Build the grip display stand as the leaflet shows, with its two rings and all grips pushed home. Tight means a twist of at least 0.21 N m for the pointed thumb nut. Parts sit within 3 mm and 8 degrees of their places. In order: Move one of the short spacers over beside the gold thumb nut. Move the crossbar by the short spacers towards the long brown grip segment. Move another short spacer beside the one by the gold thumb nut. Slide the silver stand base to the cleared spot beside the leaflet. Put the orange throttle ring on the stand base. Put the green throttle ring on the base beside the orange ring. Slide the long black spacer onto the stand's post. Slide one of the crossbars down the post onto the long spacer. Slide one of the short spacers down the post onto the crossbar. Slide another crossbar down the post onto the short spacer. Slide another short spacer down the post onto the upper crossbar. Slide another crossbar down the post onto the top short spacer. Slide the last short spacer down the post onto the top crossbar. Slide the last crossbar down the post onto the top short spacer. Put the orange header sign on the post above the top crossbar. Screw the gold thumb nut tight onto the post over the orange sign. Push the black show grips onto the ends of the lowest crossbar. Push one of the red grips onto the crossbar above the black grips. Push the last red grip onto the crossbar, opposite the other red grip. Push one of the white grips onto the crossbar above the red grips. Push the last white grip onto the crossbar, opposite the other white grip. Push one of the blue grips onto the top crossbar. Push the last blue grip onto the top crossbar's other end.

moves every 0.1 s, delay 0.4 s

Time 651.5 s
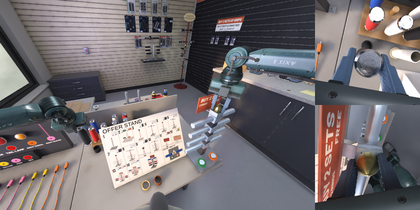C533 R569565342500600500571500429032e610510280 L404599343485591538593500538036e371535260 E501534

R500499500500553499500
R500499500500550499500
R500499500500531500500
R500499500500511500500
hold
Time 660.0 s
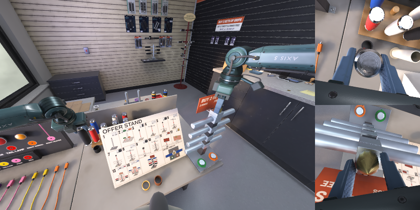C533 R569565342500600500436501423039e608505278 L404599343485591538593500538036e371535260 E501534

R500501500500450500500 Le501496501
R500500500500449500500
R500500500500448500500
R500500500500449500500
R501500500500449500500
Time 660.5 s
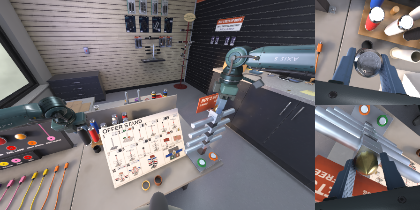C533 R569565342501600500472500404039e609506279 L404599343485591538593500538036e371535260 E501534

R500500500499449500500
R500500500500448500500e501504501
R500500500500448501500
R500500500500449501500
R500500500500449500500
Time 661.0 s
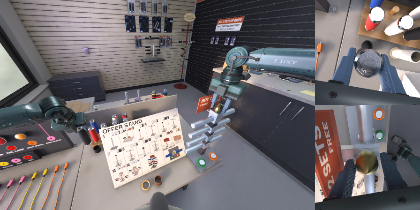C533 R569565342501600500563500423039e610510279 L404599343485591538593500538036e372534260 E501534

R500500500500449500500e501503501
R500500499500449500500
R500500500500449500500
R500500500500448501500
R500500500500448501500e501503500
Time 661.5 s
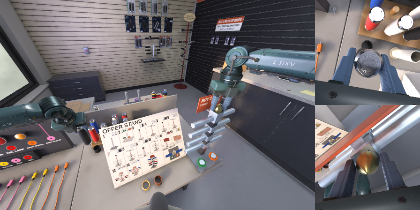C533 R569565342501600500600499509039e611513280 L404599343485591538593500538036e371534260 E501534

R500500500500449500500
R500500500500449500500
R500500500500449500500
R500500500500449500500
R500500500500448500500e501502500
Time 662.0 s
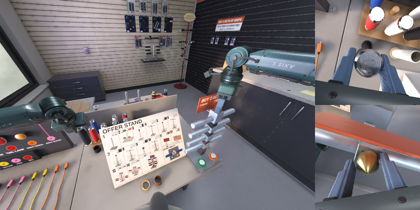C533 R569565342500600500549500587039e612515281 L404599343485591538593500538036e371534260 E501534

R500500500500448501500
R500500500500449501500
R500501500500449500500
R500500500500449500500
R500500499500449500500e500501500
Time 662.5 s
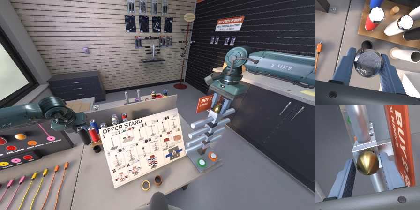C533 R569565342501600500455500589039e612518281 L404599343485591538593500538036e372534260 E501534

R501500500500452500500
R500500500500470500500
R500501501500490500500
hold
R500500500500500500500
